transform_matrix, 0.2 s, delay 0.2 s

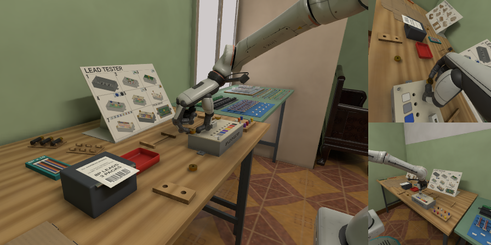R 588 -97 53, 3 3 -100, 67 74 4, 9, tips 25 44 155, 25 87 157, 9 61 105, -14 57 93, -30 55 84. Base. Camera 255 513 317, 49 -82 -31, -85 -52 2
matrix: -0.739 0.673 0.029 0.588 0.674 0.739 0.030 -0.097 -0.001 0.041 -0.999 0.053; gripper: 0.009; thumb: 0.025 0.044 0.155; index: 0.025 0.087 0.157; middle: 0.009 0.061 0.105; ring: -0.014 0.057 0.093; little: -0.030 0.055 0.084
base: 0.000 0.000 0.000

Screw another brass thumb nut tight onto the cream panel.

matrix: -0.734 0.679 0.027 0.587 0.680 0.733 0.029 -0.097 0.000 0.040 -0.999 0.053; gripper: 0.000; thumb: 0.027 0.065 0.146; index: 0.029 0.069 0.147; middle: 0.009 0.062 0.097; ring: -0.015 0.057 0.087; little: -0.029 0.057 0.078
